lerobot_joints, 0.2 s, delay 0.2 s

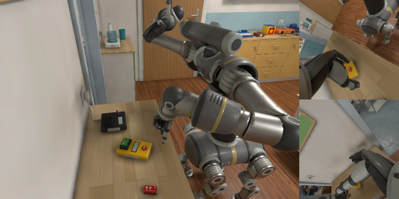R joints 130 43 -40 139 -103 89 -13, 508 -26 452, 32 94 -13, 83 -34 -43, 81, tips 13 -10 103, 18 89 104, 3 90 105, -11 90 102, -24 88 86. L joints 135 84 -95 120 110 -80 -68, 538 320 145, 23 25 -94, 16 94 29, 40, tips 12 -3 105, 12 -75 105, 6 -36 62, -9 -34 55, -18 -33 50. Torso joints 134. Camera 682 820 633, -15 -83 -53, -98 18 0
{"right_j1.pos": 130.1, "right_j2.pos": 43.1, "right_j3.pos": -40.3, "right_j4.pos": 139.2, "right_j5.pos": -103.1, "right_j6.pos": 88.5, "right_j7.pos": -12.8, "right_grip.pos": 100, "right_thumb_x.pos": 12.5, "right_thumb_y.pos": -10.4, "right_thumb_z.pos": 103.3, "right_index_x.pos": 17.8, "right_index_y.pos": 89.0, "right_index_z.pos": 104.3, "right_middle_x.pos": 3.3, "right_middle_y.pos": 89.6, "right_middle_z.pos": 105.3, "right_ring_x.pos": -10.6, "right_ring_y.pos": 89.9, "right_ring_z.pos": 102.2, "right_little_x.pos": -23.7, "right_little_y.pos": 87.8, "right_little_z.pos": 85.8, "left_j1.pos": 134.8, "left_j2.pos": 84.1, "left_j3.pos": -94.5, "left_j4.pos": 120.5, "left_j5.pos": 110.2, "left_j6.pos": -80.2, "left_j7.pos": -68.0, "left_grip.pos": 49, "left_thumb_x.pos": 12.3, "left_thumb_y.pos": -3.2, "left_thumb_z.pos": 104.6, "left_index_x.pos": 12.4, "left_index_y.pos": -75.3, "left_index_z.pos": 105.2, "left_middle_x.pos": 5.5, "left_middle_y.pos": -36.1, "left_middle_z.pos": 62.0, "left_ring_x.pos": -8.7, "left_ring_y.pos": -34.0, "left_ring_z.pos": 55.3, "left_little_x.pos": -18.1, "left_little_y.pos": -32.9, "left_little_z.pos": 50.2, "t1.pos": 134.2}

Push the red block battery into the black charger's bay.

{"right_j1.pos": 130.2, "right_j2.pos": 43.1, "right_j3.pos": -40.2, "right_j4.pos": 139.2, "right_j5.pos": -103.1, "right_j6.pos": 88.6, "right_j7.pos": -12.8, "right_grip.pos": 100, "right_thumb_x.pos": 12.5, "right_thumb_y.pos": -10.3, "right_thumb_z.pos": 103.3, "right_index_x.pos": 17.8, "right_index_y.pos": 89.0, "right_index_z.pos": 104.3, "right_middle_x.pos": 3.3, "right_middle_y.pos": 89.6, "right_middle_z.pos": 105.3, "right_ring_x.pos": -10.6, "right_ring_y.pos": 89.9, "right_ring_z.pos": 102.2, "right_little_x.pos": -23.7, "right_little_y.pos": 87.8, "right_little_z.pos": 85.8, "left_j1.pos": 139.9, "left_j2.pos": 82.5, "left_j3.pos": -100.4, "left_j4.pos": 114.0, "left_j5.pos": 116.0, "left_j6.pos": -94.5, "left_j7.pos": -91.1, "left_grip.pos": 49, "left_thumb_x.pos": 12.5, "left_thumb_y.pos": -4.0, "left_thumb_z.pos": 104.5, "left_index_x.pos": 12.7, "left_index_y.pos": -74.8, "left_index_z.pos": 105.2, "left_middle_x.pos": 5.5, "left_middle_y.pos": -36.1, "left_middle_z.pos": 62.1, "left_ring_x.pos": -8.8, "left_ring_y.pos": -33.3, "left_ring_z.pos": 55.4, "left_little_x.pos": -17.9, "left_little_y.pos": -32.9, "left_little_z.pos": 50.4, "t1.pos": 133.8}
